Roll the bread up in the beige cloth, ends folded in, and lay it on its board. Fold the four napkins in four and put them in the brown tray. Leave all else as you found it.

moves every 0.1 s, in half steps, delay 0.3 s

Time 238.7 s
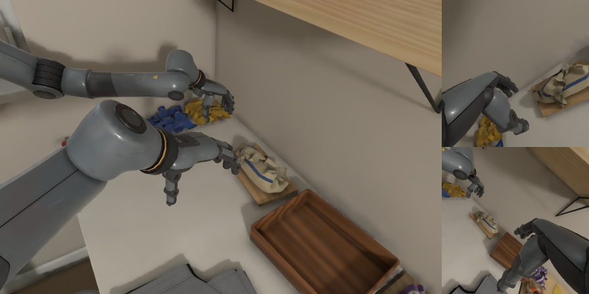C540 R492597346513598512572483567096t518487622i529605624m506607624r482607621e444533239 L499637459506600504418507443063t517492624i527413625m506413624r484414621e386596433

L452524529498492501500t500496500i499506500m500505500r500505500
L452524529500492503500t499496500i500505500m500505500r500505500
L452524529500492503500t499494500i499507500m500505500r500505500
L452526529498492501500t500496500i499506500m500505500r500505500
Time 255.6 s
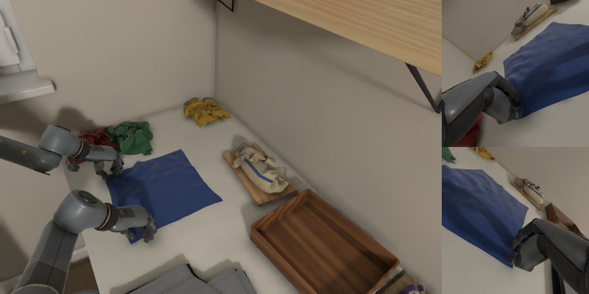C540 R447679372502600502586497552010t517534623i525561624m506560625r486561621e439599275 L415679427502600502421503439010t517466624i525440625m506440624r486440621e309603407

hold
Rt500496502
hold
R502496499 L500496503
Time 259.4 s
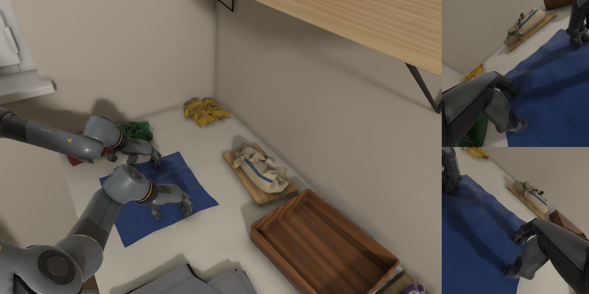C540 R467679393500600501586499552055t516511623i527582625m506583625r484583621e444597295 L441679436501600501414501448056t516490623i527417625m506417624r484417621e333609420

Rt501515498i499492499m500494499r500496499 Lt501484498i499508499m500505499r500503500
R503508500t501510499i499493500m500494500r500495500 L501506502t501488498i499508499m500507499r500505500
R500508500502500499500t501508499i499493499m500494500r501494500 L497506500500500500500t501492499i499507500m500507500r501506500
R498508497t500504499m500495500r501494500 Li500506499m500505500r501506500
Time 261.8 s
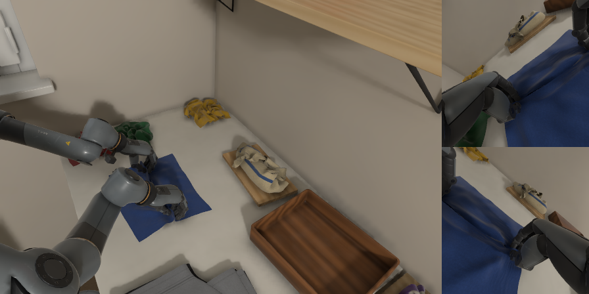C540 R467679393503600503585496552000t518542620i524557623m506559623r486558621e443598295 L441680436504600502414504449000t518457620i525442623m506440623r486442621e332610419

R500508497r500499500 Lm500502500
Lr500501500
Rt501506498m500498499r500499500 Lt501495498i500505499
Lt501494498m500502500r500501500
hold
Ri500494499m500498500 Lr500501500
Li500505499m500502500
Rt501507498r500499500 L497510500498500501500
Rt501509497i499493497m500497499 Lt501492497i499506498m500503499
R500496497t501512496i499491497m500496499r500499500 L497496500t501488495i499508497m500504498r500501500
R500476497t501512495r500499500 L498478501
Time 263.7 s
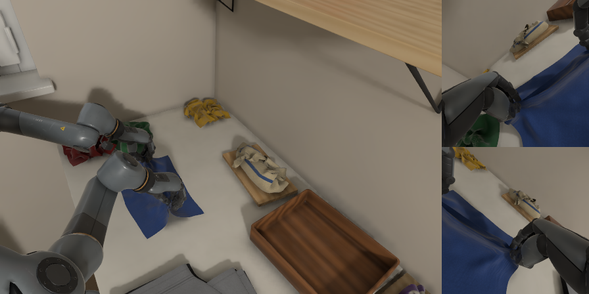C540 R468666393503600502586496552000t517543621i524557624m506556624r487552621e447595291 L441666436503600502414504449000t517457621i524443624m506443623r487445621e330607422

R508458501 L508458501
R514458502 L512458503
R517460502e517480499 L517460502
R521462501e517480499 L520462503
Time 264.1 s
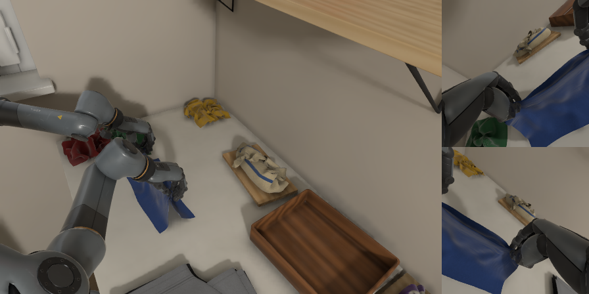C540 R469657393503600502586497552000t517544621i524557624m506556624r487552621e449592290 L442657437503600502414504449000t517457621i524443624m506443623r487446621e330606424

R522464503e516482501 L522464503
R524468502 L524466505
R528472504 L528470504
R534476505 L532476506
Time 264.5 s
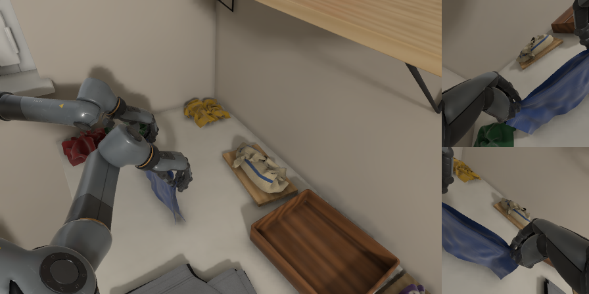C540 R473648394503600502586497552000t517544621i524557624m506556624r487552621e453588289 L446648438503600502414504449000t517457621i524443624m506443623r487446621e333606426

R538482506499502498500 L536482508502500499500
R539484508500502497500 L540486507e540498512
R539486508 L542488508
R540488507 L540488510
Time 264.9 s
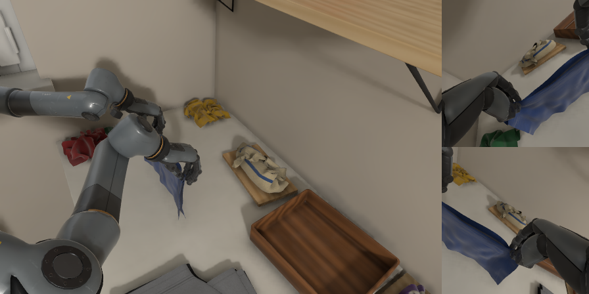C540 R479642394503600502586497552000t517544621i524557624m506556624r487552621e455585289 L453642439503600502414504449000t517457621i524443624m506443623r487446621e340607429

R529492505 L526492505
hold
hold
L499498498
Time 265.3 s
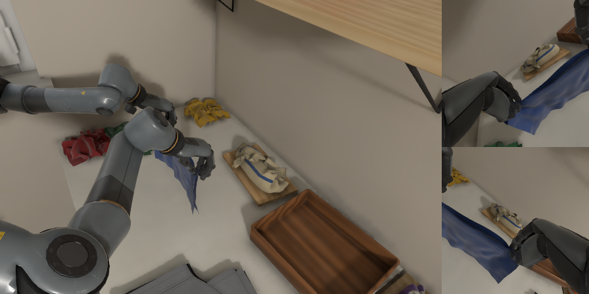C540 R488639396504600502586496551000t517544621i524557624m506556624r487552621e457582292 L462640440504600502414504449000t517457621i524443624m506443623r487446621e349606431

hold
hold
hold
R499502498
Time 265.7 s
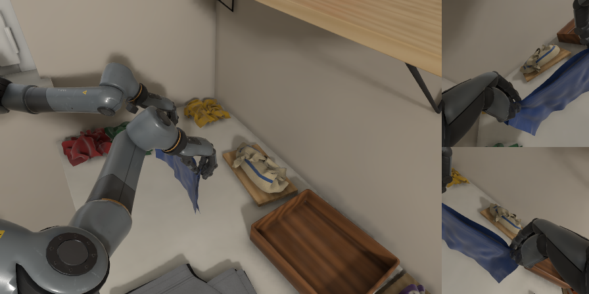C540 R488639396504600502586495551000t517544621i524557624m506556624r487552621e457582292 L462640440504600502414504449000t517457621i524443624m506443623r487446621e350606431

R499502498
hold
hold
hold
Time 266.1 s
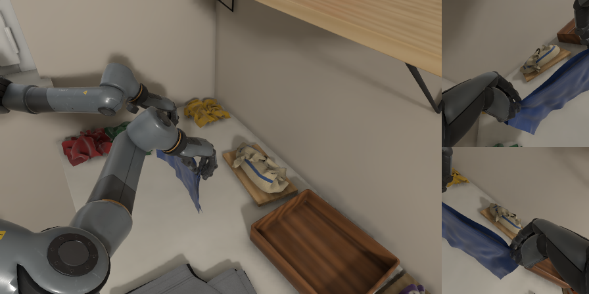C540 R488640396504600502586496551000t517544621i524557624m506556624r487552621e457582292 L462640440504600502414504449000t517457621i524443624m506443623r487446621e350606431

hold
hold
hold
hold
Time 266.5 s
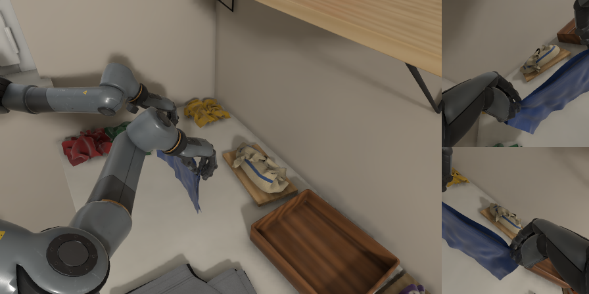C540 R489640396504600502586496551000t517544621i524557624m506556624r487552621e457582292 L462640440504600502414504449000t517457621i524443624m506443623r487446621e350606431

hold
hold
hold
hold
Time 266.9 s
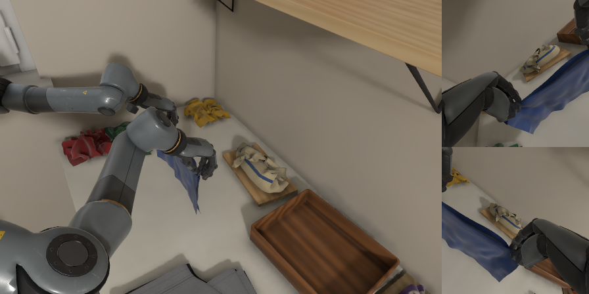C540 R488640396504600502586495551000t517544621i524557624m506556624r487552621e457582292 L462640440504600502414504449000t517457621i524443624m506443623r487446621e350606431

hold
hold
R498516497500500497500 L496516498500498497500
R495532496e495508496 L493532498
R491536494502500496500 L490538493500500497500
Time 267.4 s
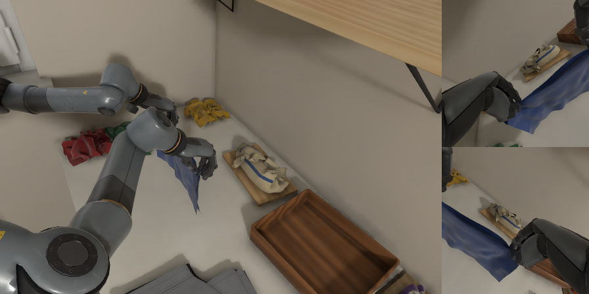C540 R488640396504600502586495551000t517544621i524557624m506556624r487552621e457582292 L462640440504600502414504449000t517457621i524443624m506443623r487446621e350606431

R488532494 L488534491502500496500
R482530489502500496500 L483530491504500495500
R479528486504500495500 L477526487504500495500
R475526484504498495500 L475524484504500495500
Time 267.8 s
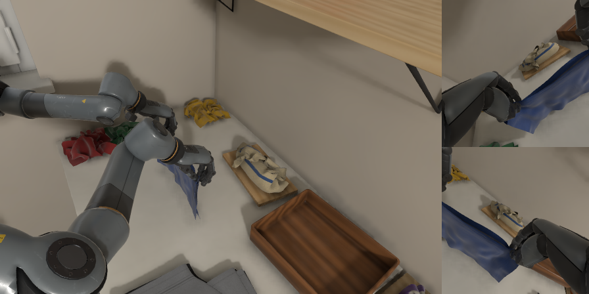C540 R487646395506600503586493551000t517544621i524557624m506556624r487552621e456584291 L461646440506600503415507448000t517457621i524443624m506443623r487446621e347607429

R472524483504498495500 L474524482504500495500
R472522483504500495500 L472524483504500495500
R472524483504500495500 L473524485504500495500
R473526485504500495500 L473526485502500493500
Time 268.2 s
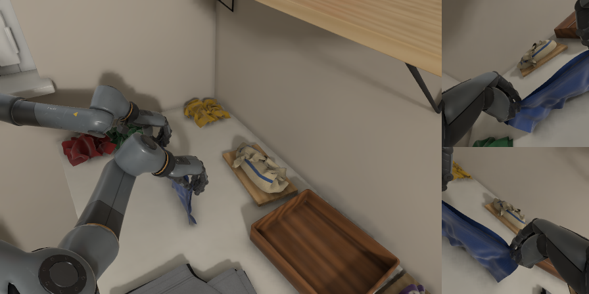C540 R482652393510599505585489551000t517544621i524557624m506556624r487552621e453588288 L456652437510599506415511449000t517457621i524443624m506443623r487446621e341609426

R475526484504500495500e487510487 L473528485
R475526484502500496500 L475526484502500496500
R473528485502500496500 L475526484504500495500e472498483
R473526485504500495500 L473526485504500495500
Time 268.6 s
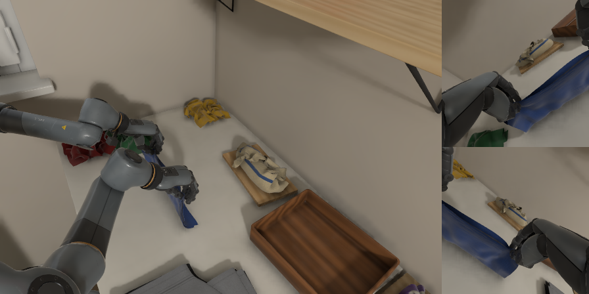C540 R477657389514599508585484551000t517544621i524557624m506556624r487552621e449592284 L450657433514599508416516449000t517457621i524443624m506443623r487446621e334609421

R475526484504500495500 L473526485504500495500
R476526485504500495500 L475526484504500495500
R476528485502500496500 L476528485504500495500
R476528485502500493500 L477528487504500495500
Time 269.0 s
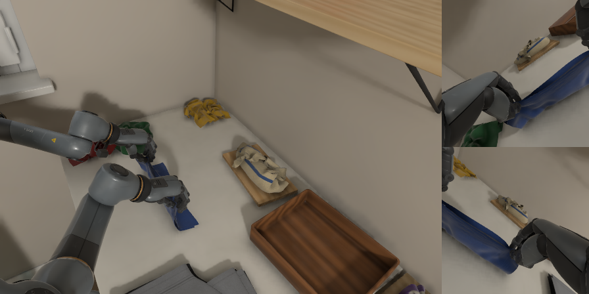C540 R471663386517598510584480550000t517544621i524557624m506556624r487552621e446595282 L445663430518598510416520449000t517457621i524443624m506443623r487446621e328609417

R475528484502500493500 L476528488502500493500
R475526484504500495500e487510493 L475526487502500493500
R476526485504500495500e488508494 L473526485504500495500
R475526484504500495500e485510494 L475526484504500495500e482496473
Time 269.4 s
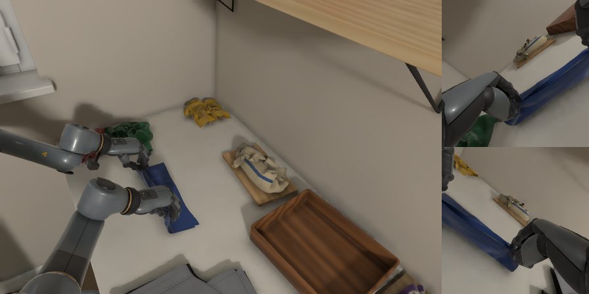C540 R466669383522597512583475550000t517544621i524557624m506556624r487552621e442598279 L440669427522597513417525450000t517457621i524443624m506443623r487446621e322609411

R472524483502500496500 L474524482
R472520483502500496500 L472520483500500497500
R473516485 L473516485
R483510491 L482512489502500499500
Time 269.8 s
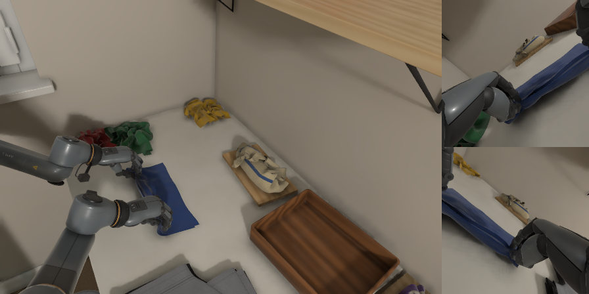C540 R460675379526596515582470549000t517544621i524557624m506556624r487552621e437601277 L433675423526596515418530451000t517457621i524443624m506443623r487446621e317608403

R494504495
hold
hold
hold
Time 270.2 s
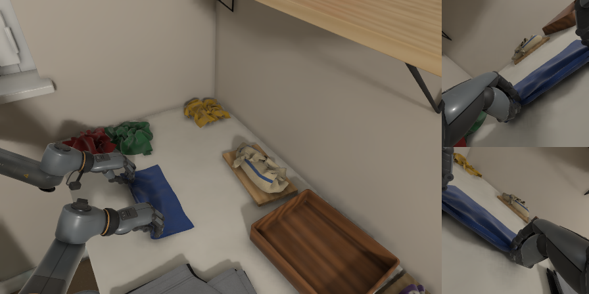C540 R456677377527595515582469549000t517544621i524557624m506556624r487552621e435602276 L430677421527595516418531451000t517457621i524443624m506443623r487446621e314607399

hold
hold
R501498502
hold
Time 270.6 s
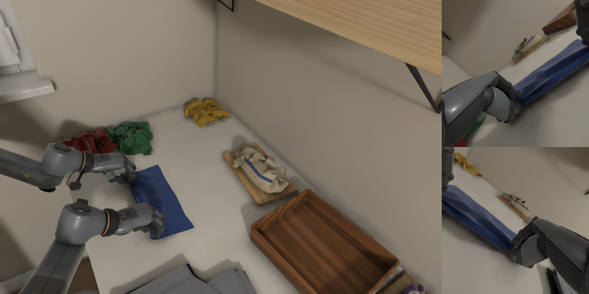C540 R456677377527595515582469549000t517544621i524557624m506556624r487552621e435602276 L430677421527595516418531451000t517457621i524443624m506443623r487446621e314607399

hold
hold
hold
R496500498t502511495i499490496r500501500 L497500500t502490496i499508497r500499500
R493500498t501503499i500495498m500499499r500504500 L495500496t501498499i500503499m500499500r500496500
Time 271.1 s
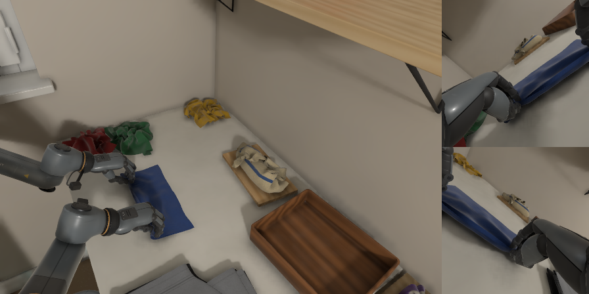C540 R456677377527595515582469549000t517544621i524557624m506556624r487552621e435602276 L430677421527595516418531451000t517457621i524443624m506443623r487446621e314607399

R491498494t500489502i501505500m500508501r499507500 L492498496t500512502i501494500m500492501r499489500
R491496494t499490502i500503500m500504501r499507500 L491494494t500511503i500496501m500495502r499493500
R490496493t499484502i501509501m500509501r499510500 L490494493t499517502i501490501m500491501r499491500
R490496493t500494501i500503500m500502500r500505500 L487496493t499507501i500496500m500497500r500497500
R487494493t500492500i501507500m500507500r499508500 L487496493t500509500i501493500m500493500r499493500
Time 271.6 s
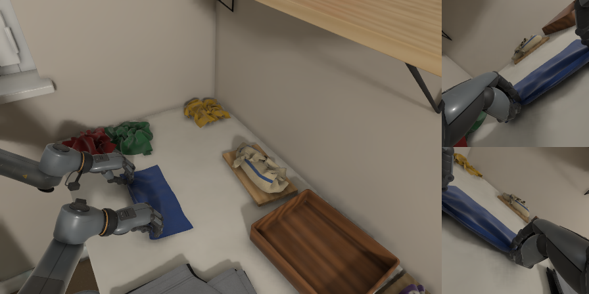C540 R455677376527595515582469549000t517542622i524558624m506557624r487555621e435602275 L429677420527595516418531451001t517459621i525442624m506441623r486442621e314606399

R484494489t500499500i500501500m500502500r500502500 L486494491t500502500i500498500m500498500r500498500
R480492487t500494500i501506500m500506500r499507500e500496487 L480490487t500506500i501493500m500494500r499493500
R476488485t500490500i501510500m500510500r499510500e500496487 L476488485t500510500i501490500m500490500r499490500
R477480487t500487500i501513500m500513500r499511500 L476480485t500511500i501489500m500489500r499489500
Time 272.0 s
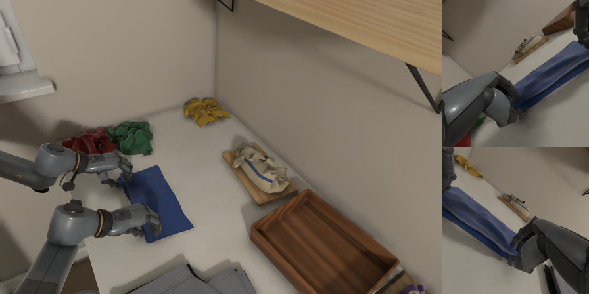C540 R453676375527595515582469549019t517529624i525564624m506564625r486564621e434602273 L426676419527595516418531451023t517473623i525434624m506434624r486434621e311605397

R482472489t500490500r499509500 L483472491498498501500
R492464496496500508500 L492464496495498506500
R501460502492500516500 L501458502491500514500
R510460507489500518500 L509460506489502521500
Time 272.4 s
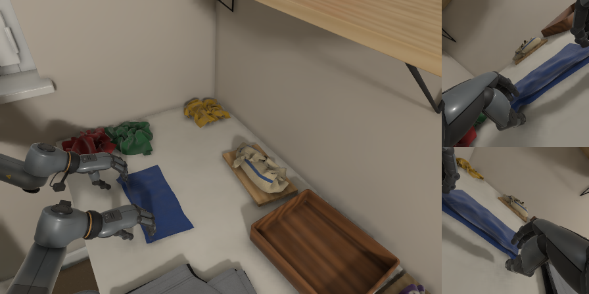C540 R448673372527595515582469549040t517519624i526575625m506575625r485575621e433601270 L422673416527595516418531451043t517483623i526423624m506423625r485423621e306602396

R513464510489500518500e526482505 L514468505489502521500
R509478506493500513500 L510482503
L503492500498500504500
hold
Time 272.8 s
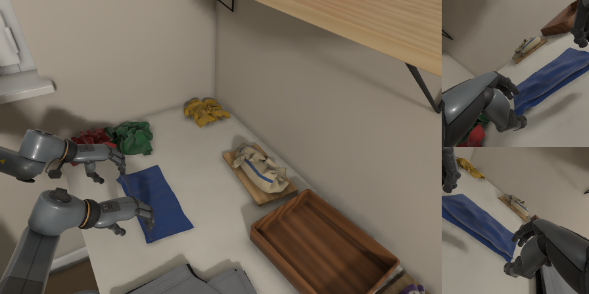C540 R447665371518598511584479550049t517514624i527579625m506580625r484580621e436599268 L421665416518598510416520449049t517486623i527420624m506420624r484420621e305601401

hold
R503498510500488500500 L512494519500494500500t500498500i500502500m500502500r500502500
R506496521498474501500 L525490539500488500500t500495500m500501500r500504500
R508496524497468502500 L530488545500486500500t500497500m500502500r500502500
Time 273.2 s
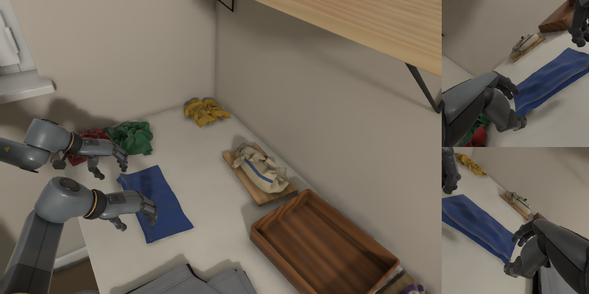C540 R448662372512599507585486551049t517514624i527580625m506580625r484580621e438597269 L422662416512599507415514449049t517486623i527420624m506420624r484420621e307601405

R507496522497468502500 L530488543500488500500t500495500i500504500m500505500r500505500
R505494519498470501500 L529486541500488500500i500504500
R505492519498470501500e532472509 L526486541500486500500t500496500i500504500m500505500r500505500
R506494521497468502500 L526484543500486500500t500497500i500504500m500504500r500504500
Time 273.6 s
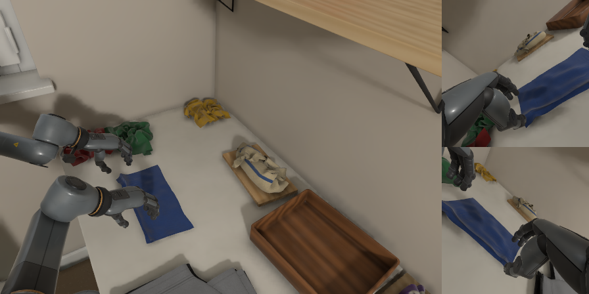C540 R449661375510599508576487564049t517514624i527580625m506580625r484580621e442594269 L426660423512599508419514443045t517483623i526422624m506421624r485423621e311604406

R507494522497468502500 L528486544500486500500t500497500i500504500m500505500r500505500e535512516
R507494522497470502500 L530488543500486500500t500497500i500504500m500504500
R507494522498470501500 L532488541503488500500t500497500i500504500m500504500r500503500
R504496522500468503500 L532490539503490500500t500496500i500504500
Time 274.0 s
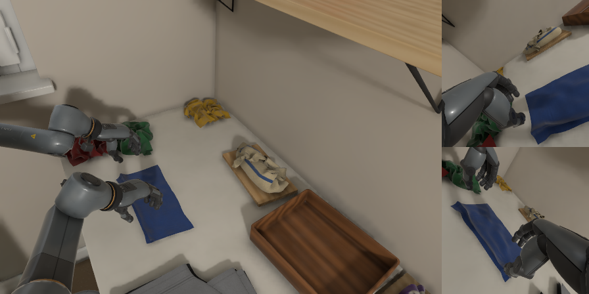C540 R450660380507599508559489580049t517514624i527580625m506580625r484580621e449588271 L432657432511599509425514435035t517479623i526427624m506428624r485428621e319608408

R504498522498468504500t500499500i500501500m500501500r500501500 L534492537500490500500i500502500r500502500
R505500526497470502500 L535494539500490500500t500499500m500501500
R503504530497470500500t500498500i500502500m500502500r500502500 L536496538500492500500t500499500r500502500
R504508532497470500500m500501500 L536496538500492500500t501492498i500504499m500503499
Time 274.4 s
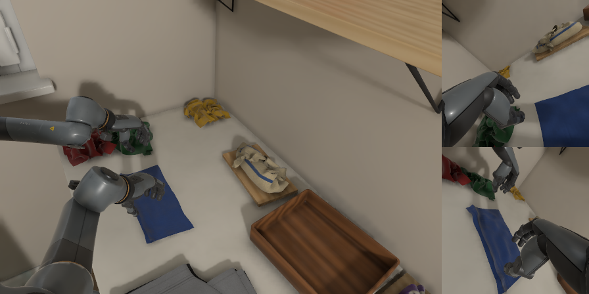C540 R451659385504600507538492592049t517514624i527580625m506580625r484580621e454582275 L439655441510599510431514429027t517475623i525432624m506433624r486432621e327610411

R504510532497470500500t500498500i500502500m500502500r500502500 L536496538500492500500t500497500i500503500m500503500r500502500
R503510530498468501500m500501500 L538496536500492500500t500497500i500502500m500501500
R503510530498468501500t500498500i500502500m500502500r500502500 L538496536502490499500t499502501i500499501m500501501r500502500
R504510532497470500500m500501500 L538496536502490499500t500499500i500500501e545498519
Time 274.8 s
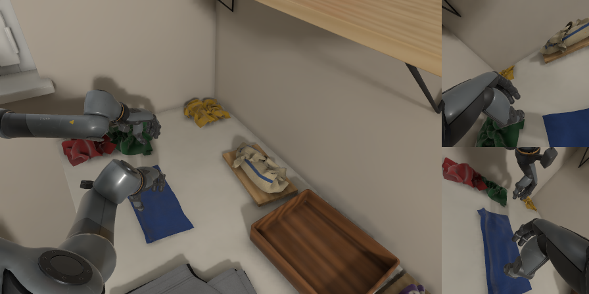C540 R452660391502600506516494599053t517512624i527581625m506582625r484581621e460576283 L446654449509599511436514424022t517472623i525433624m506434624r486434621e337612413

R503510533497470500500t500498500i500502500m500502500r500502500 L536496538500492500500t501493498i500504499m500503499r500502500
R503512533497470500500 L536496538500492500500t500501500i500501500m500501500
R503514530497468500500t500498500 L536496538500492500500t500496499i500503499m500502499r500502500
R502522526497470500500i500501500m500501500r500501500 L536496538502492499500t499503501i500500501m500501500
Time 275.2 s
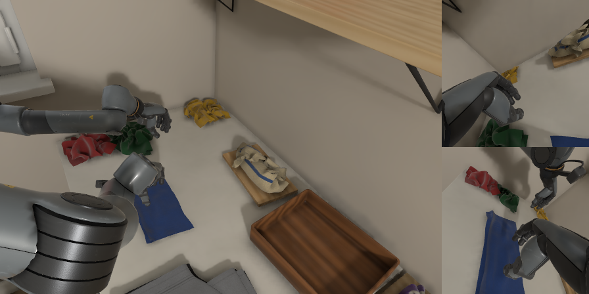C540 R452663397501600504492496600056t516511624i527583625m506583625r484583621e465567297 L455654457508599511442514420019t517470623i525435625m506436625r486436621e348613417

R503530520497470500500 L538496536502490499500t500501500i500501500r500502500
R501542512497470500500 L537496535500490500500t501494499i500504499m500502500r500501500
R502546509499474498500e467526553 L534496535500492500500t500500501i500501500m500499501
R498530504500484500500e480528523 L520498520t500495499i500504499m500501500
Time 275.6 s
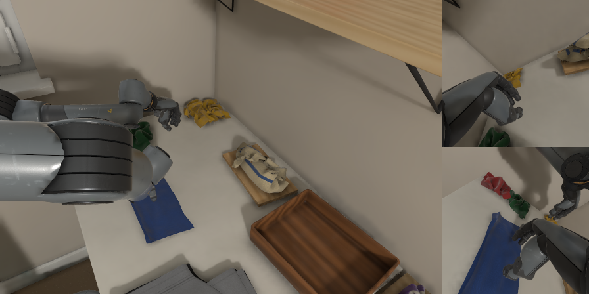C540 R453667404500600502469498595059t516509624i527584625m506585625r484585621e464557316 L463653466507599512447514417013t517467622i525438624m506438624r486438621e358611420

R499510498 L506498505t499502501i500500501m500501500
Lt500497499i500502499m500502499
Lt501491498i500505499m500504499
Lt500502501i500499501m500500501
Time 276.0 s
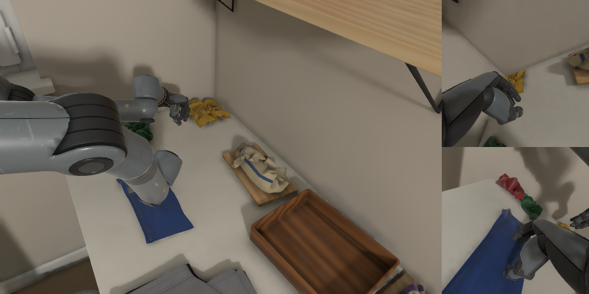C540 R453675406500600501452499588060t516508624i527585625m506585625r484585621e458560329 L470653473506599512451514414010t517466623i525440624m506438625r486439621e367609422

Li500497501m500499501
R498508501 Li500497501
R492522499
R490524497
